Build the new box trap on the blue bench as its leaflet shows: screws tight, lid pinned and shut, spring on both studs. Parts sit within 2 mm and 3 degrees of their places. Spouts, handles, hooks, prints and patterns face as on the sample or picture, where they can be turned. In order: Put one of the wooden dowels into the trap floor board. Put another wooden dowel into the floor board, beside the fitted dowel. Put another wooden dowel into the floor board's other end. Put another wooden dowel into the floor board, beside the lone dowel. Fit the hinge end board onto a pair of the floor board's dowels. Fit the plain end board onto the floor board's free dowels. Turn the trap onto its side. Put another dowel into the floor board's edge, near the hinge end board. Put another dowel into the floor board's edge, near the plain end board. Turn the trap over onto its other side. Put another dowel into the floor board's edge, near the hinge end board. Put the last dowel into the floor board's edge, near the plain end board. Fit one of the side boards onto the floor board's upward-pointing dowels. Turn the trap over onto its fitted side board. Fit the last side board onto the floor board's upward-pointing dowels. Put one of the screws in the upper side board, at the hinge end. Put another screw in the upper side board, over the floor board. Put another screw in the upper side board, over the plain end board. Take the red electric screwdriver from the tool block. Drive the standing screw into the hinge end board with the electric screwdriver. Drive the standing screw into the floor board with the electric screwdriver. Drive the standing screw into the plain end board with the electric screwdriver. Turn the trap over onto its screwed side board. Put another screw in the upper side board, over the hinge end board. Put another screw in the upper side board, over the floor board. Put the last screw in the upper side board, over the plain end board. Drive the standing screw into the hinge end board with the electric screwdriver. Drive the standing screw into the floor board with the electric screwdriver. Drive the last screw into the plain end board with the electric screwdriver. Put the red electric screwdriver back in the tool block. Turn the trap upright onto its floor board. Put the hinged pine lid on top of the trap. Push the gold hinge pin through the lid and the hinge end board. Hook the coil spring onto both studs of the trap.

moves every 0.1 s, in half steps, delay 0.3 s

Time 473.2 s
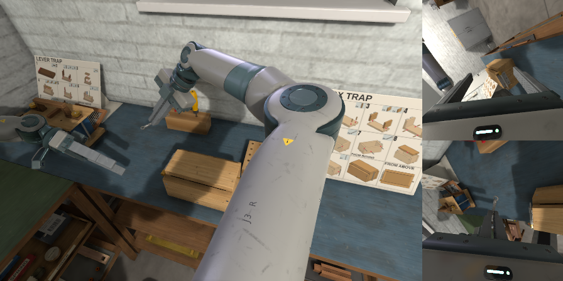C545 R447611387437578505558551436006e530553308 L427623350586542471477583551120e293568342

R625500382547442509500e602552383 L626488499559542543500e731364534
R625500382549442509500e592552378 L626494499557546544500e741386513
R623498382550444510500e582550375 L626500499551550546500e745412495
R621498383550446510500e572546370 L626504499548554547500
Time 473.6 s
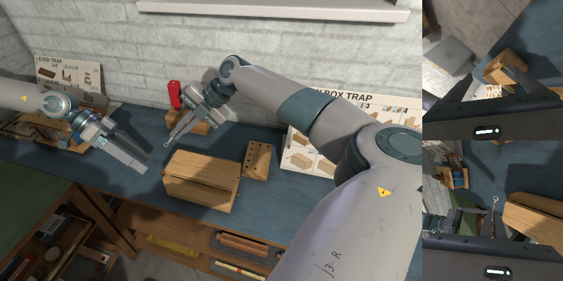C545 R467611368432573504570567474006e553559290 L448619351568569477476551582120e324541356

R619500384552446510500e561542374 L626512499542556549500
R616504387552448510500e551538375 L625516500538556548500
R603520400553448512500e537538392 L615522497531554547500
R587538415553450512500 L602522497525550542500
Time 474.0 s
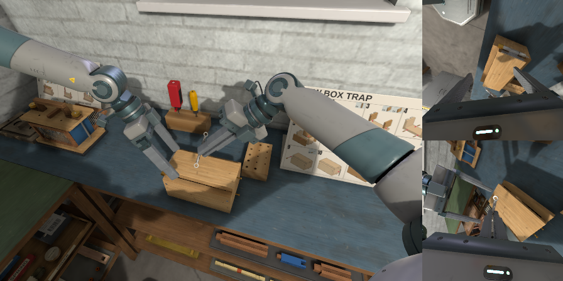C545 R488610349427568502568572518006e568567268 L470619351541590486493519598120e364524356

R563568436554452511500 L577520495518540534500
R542594456556454510500 L550516498512528523500
R521620476556454510500 L525510498506516513500
R508634493558456510500e486576509
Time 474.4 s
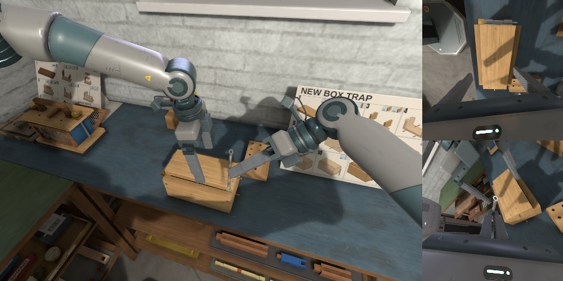C545 R507613332422563501552564557006e576573248 L490623351511599496522502597120e402526347

R506628517558456510500e477574533 L500500500
R510610541559458512500
R517580564556462510500
R523552579552466510500
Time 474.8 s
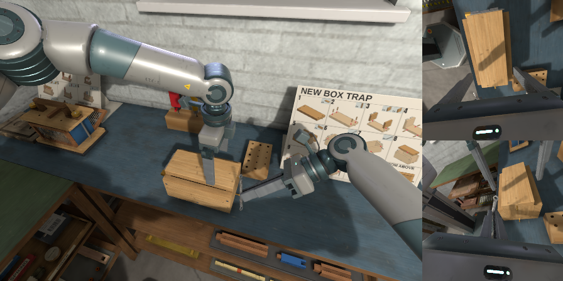C545 R513631327418557498528543586006e576585243 L497625351500600500535500594120e416531342

R521526575542474507500
R516510560531482504500
R508500535518490502500
hold
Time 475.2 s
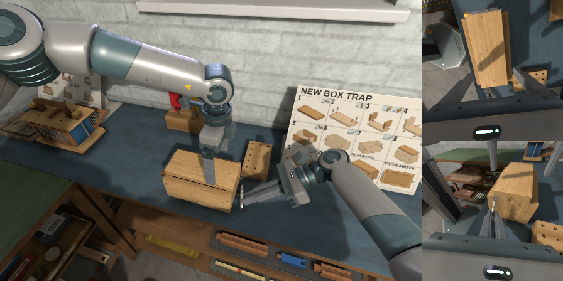C545 R516647336414552497505514599006e570596254 L497625351500600500535500594120e416531342

hold
hold
hold
hold
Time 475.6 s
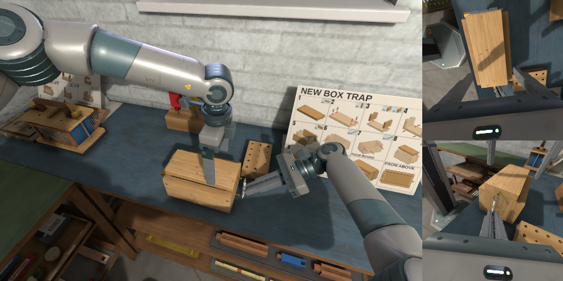C545 R518649344413550497496500600006e565599262 L497625351500600500535500594120e416531342

hold
R496496499 L494498500
L492498501
hold
R496498501
hold
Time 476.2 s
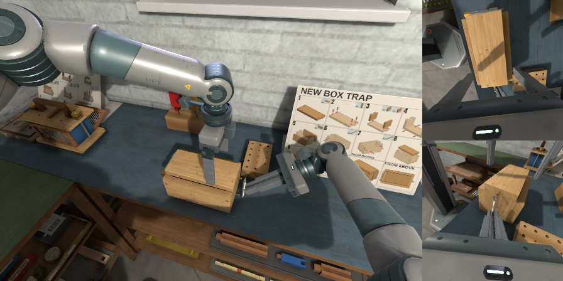C545 R518649344413550497496500600006e565599262 L497625351500600500535500594120e416531342

R497498499 L497498499
hold
L497502499
L499512498
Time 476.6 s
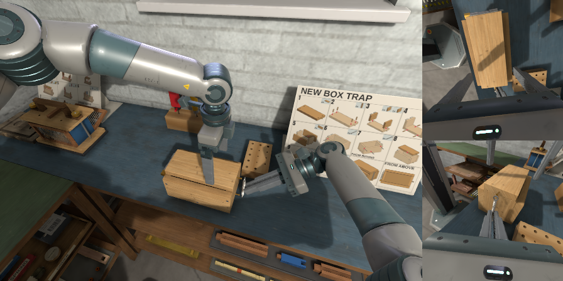C545 R518649344413550497496500600006e565599263 L497625352500600500535500594120e415531342

L499524498
L499536498
L499542498
L499540498
L497532497
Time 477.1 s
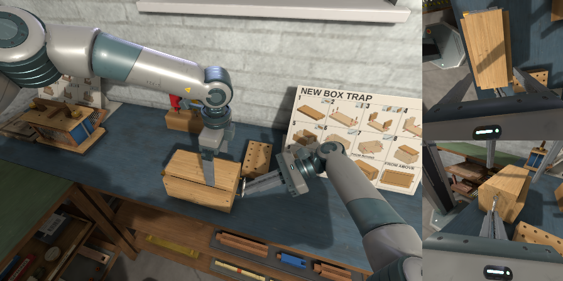C545 R518649344413550497496500600006e565599263 L497628351500600500535500594120e416532342

L497518497
hold
L497500499
L497498499500500500460
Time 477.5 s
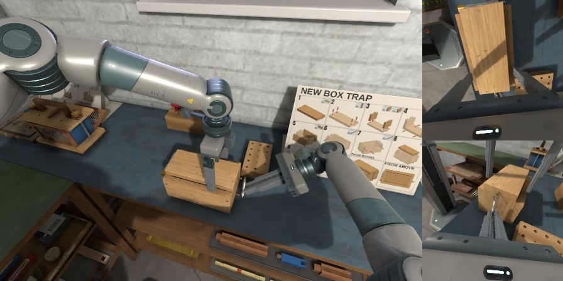C545 R518649344413550497496500600006e565599263 L497634351500600500535500594120e417536343

L497498499500500500460
L497498499500500500460
L497498499500500500490
L497500499500500500490
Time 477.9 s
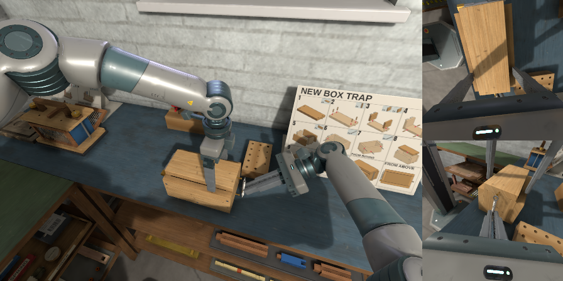C545 R518649344413550497496500600006e565599263 L497635351500600500535500594100e417537343

L497504499500500500490
L497508499
hold
hold
hold
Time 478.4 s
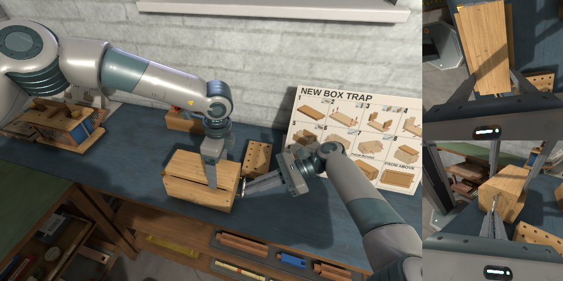C545 R518648344413550497496500600006e565599263 L497635351500600500535500594094e417537343

hold
R492496503
R487496504
R481496506501500497500
R479496507
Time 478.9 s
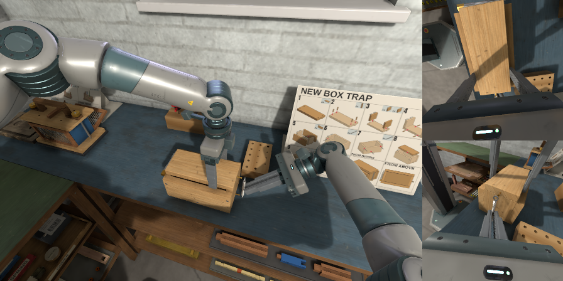C545 R518649344413550497496500600006e565599263 L497635351500600500535500594094e417537343

R481496506e496496514
R483496506
R487498505
hold
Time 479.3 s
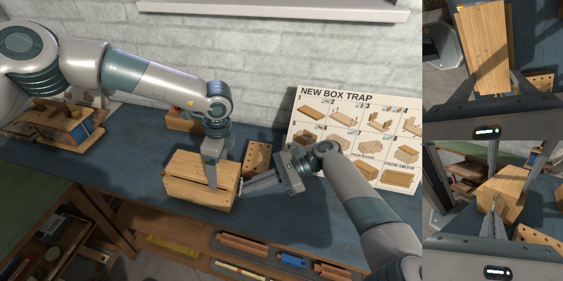C545 R515648345414551497496500600006e565599263 L497635352500600500535500594094e417537343

hold
R497498499
hold
hold
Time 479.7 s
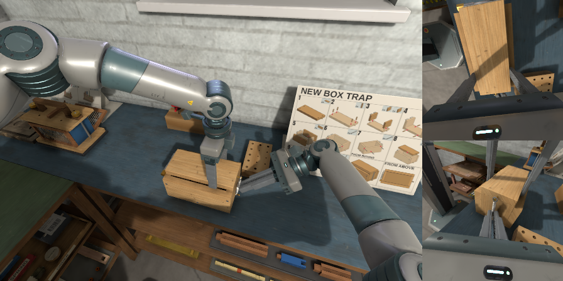C545 R514648346414551497496500600006e565599264 L497635352500600500535500594094e417537343

R497500499
R498500501
hold
R498500501500500500510
R497500499500500500505
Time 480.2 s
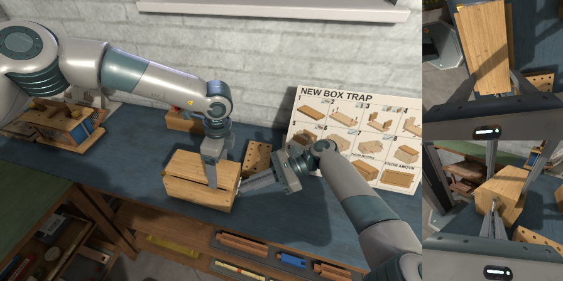C545 R514648346414551497496500600006e565599264 L497635352500600500534500594094e417537343

hold
hold
hold
R504494499
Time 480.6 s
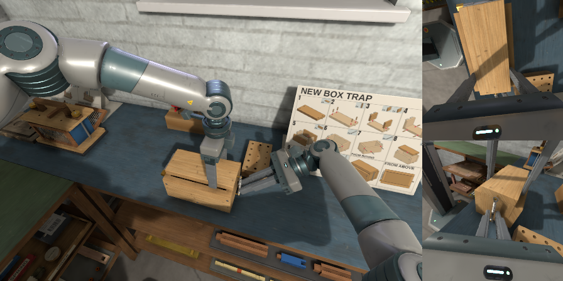C545 R514649346414551497496500600011e565599264 L497635352501600500534500594094e417537343

R508490499
R515486501
R522482501
R530478500
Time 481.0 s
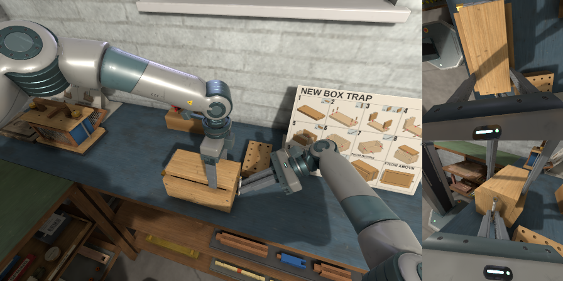C545 R514649346414551497496500600011e565599264 L497635352501600500534500594094e417537343

R538474500
R536476500
R529480499
R516486499
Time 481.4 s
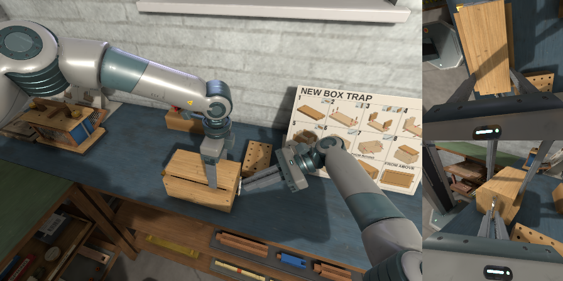C545 R518646346414551497496500600011e565597264 L497635352500600500534500594094e417537343

hold
hold
hold
hold
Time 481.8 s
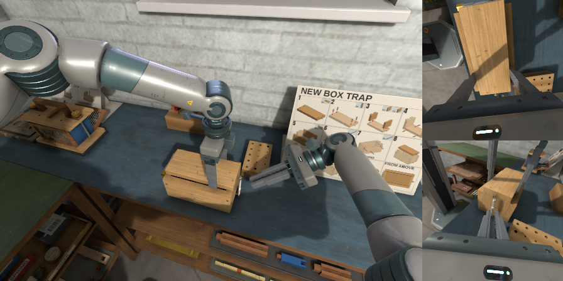C545 R523643346414551497496500600011e565596265 L497635352500600500534500594094e417537343

L495504497501500502500
L495500497
L495498497
hold
L495498497
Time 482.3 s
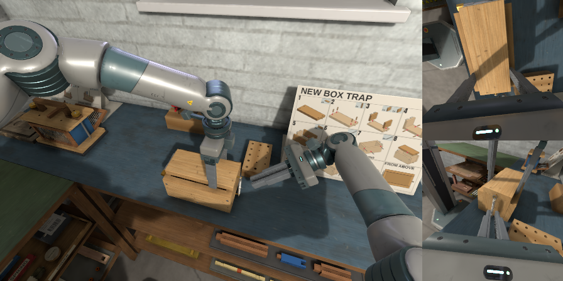C545 R524643346414551497496500600011e565596265 L497635352501600500534500594094e417537343

hold
hold
hold
hold
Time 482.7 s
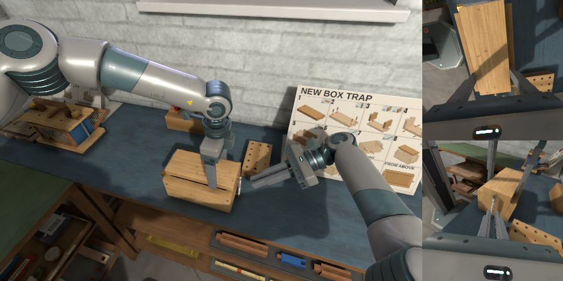C545 R524643346414551497496500600011e565596265 L497635351500600500534500594094e417537343

R493502498500506500505
R488506496500514500500
R478514493500526500500e523506444
R473516488500534500500
R471518489500532500500
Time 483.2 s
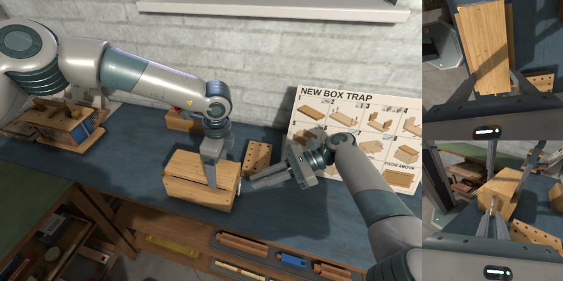C545 R523643346414551498498500600016e565596265 L497635351500600500535500594094e417537343

R472512493501524502500
R474512498501514502500
R475510502
R478510503
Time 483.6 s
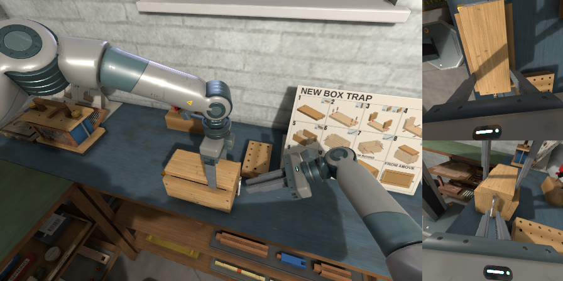C545 R519646345415551513515500599016e570596253 L497635351500600500534500594094e417537343

R480508503
hold
hold
hold
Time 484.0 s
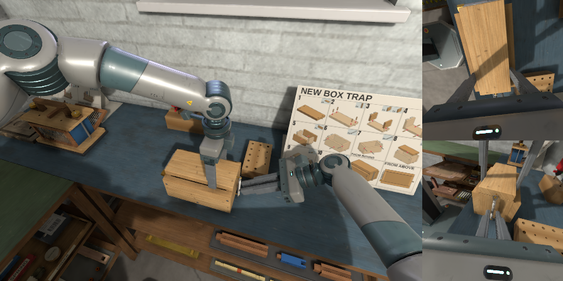C545 R516648345415550516519500598016e571598250 L497635351500600500535500594094e417537343

R497498499500500500484
hold
hold
hold
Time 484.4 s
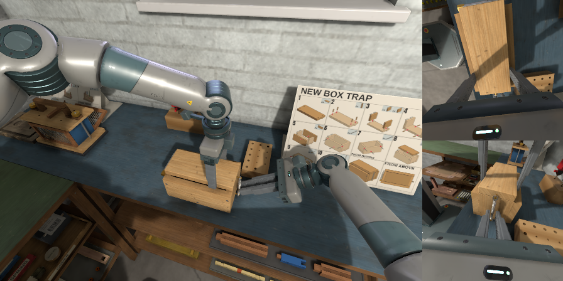C545 R515649345415550517519500598014e570599250 L497635351500600500534500594094e417537343

hold
R494498500
R492498501
R490498501
R492498501
hold
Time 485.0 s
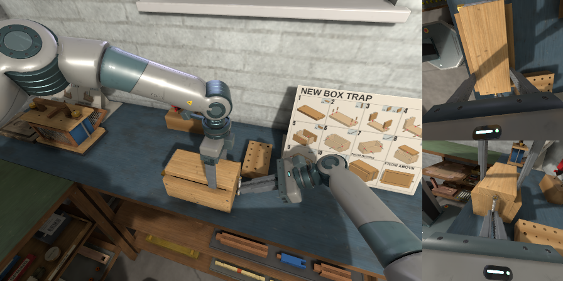C545 R514649345415550517519500598006e570599250 L497635351500600500534500594094e417537343

R496498499500500500510
R496498499499500498506
hold
hold
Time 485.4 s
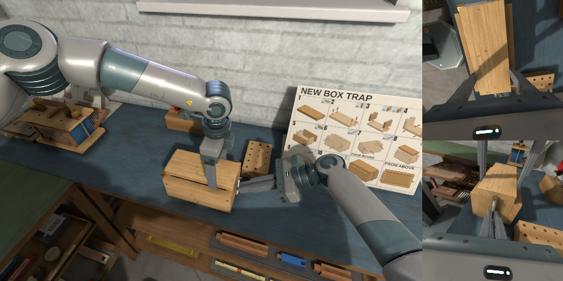C545 R514649346415550517519500598006e570599251 L497635351500600500534500594094e417537343

R499496498500500500500
R505492496
R515488495
R525484492
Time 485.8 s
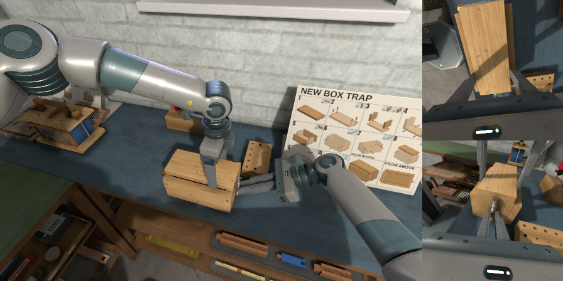C545 R513649346415551516519500598012e570599251 L497635351500600500534500594094e417537343

R531480492
R535478490
R537478490
R533480491e504486501
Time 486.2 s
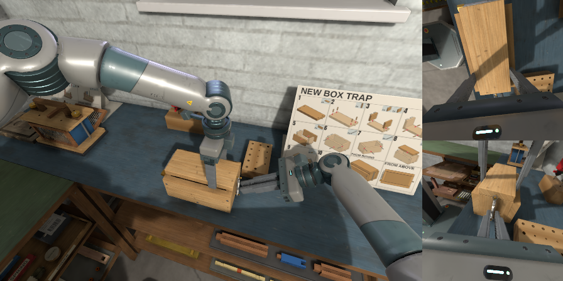C545 R516647345415550516519500598012e570598250 L497635351500600500534500594094e417537343

R525482494
R515488495
hold
hold
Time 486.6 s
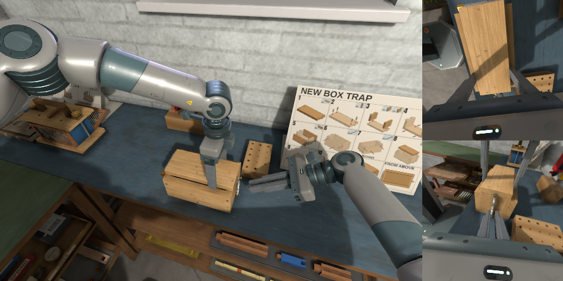C545 R522644344415550516519500598012e571596249 L497635351500600500534500594094e417537343

hold
L496498499501498502500
hold
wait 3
L496498499500498500518
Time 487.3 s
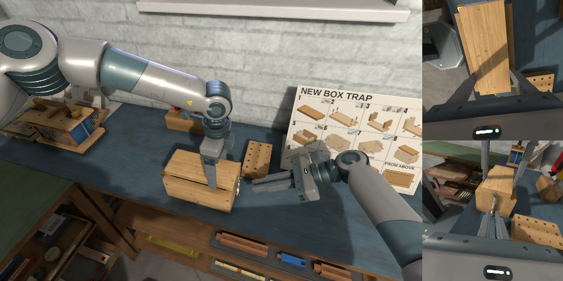C545 R524643343415550516519500598012e572595248 L497635351500600500534500594094e417537343

hold
hold
L497498499
hold
hold
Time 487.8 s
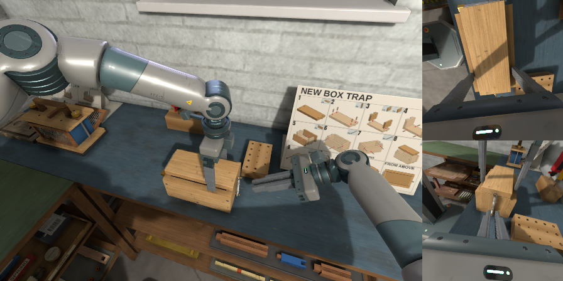C545 R524643343415550516519500598012e572595248 L497635352500600500533500594112e417537343

hold
R502484499500500500540 L497486499
R506468498500500500540 L497472499
R513440496500500500540 L497444499
R517422494500500500515 L497422497
R519424494 L497404497e497454484
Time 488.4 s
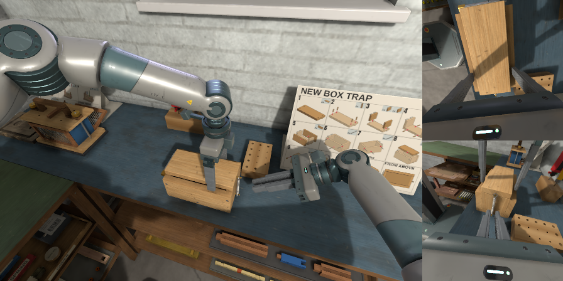C545 R524642343415550516519500598030e572595248 L497634352500600500533500594112e417537343

R513440495 L497404497
R507466496 L497420499
R501482497 L497444499
L496468499
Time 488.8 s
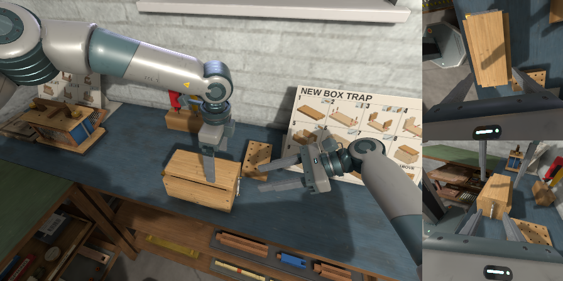C545 R528631343415550516519500598060e573591247 L497622352500600500533500594112e415531342

hold
hold
hold
L497498499
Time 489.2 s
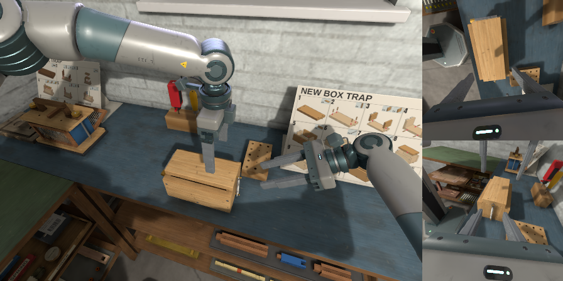C545 R528628343415550516519500598060e574589247 L497613352500600500533500594112e414525340

hold
hold
hold
hold
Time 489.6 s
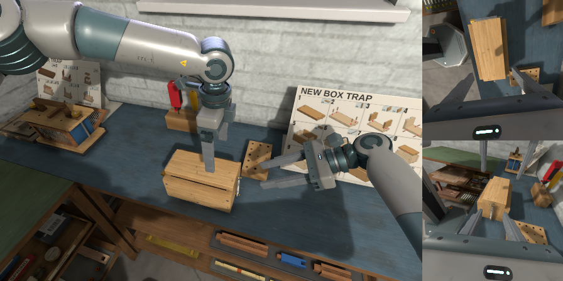C545 R528628343415550516519500598060e574589247 L497612352500600500533500594112e414525340

hold
hold
hold
hold
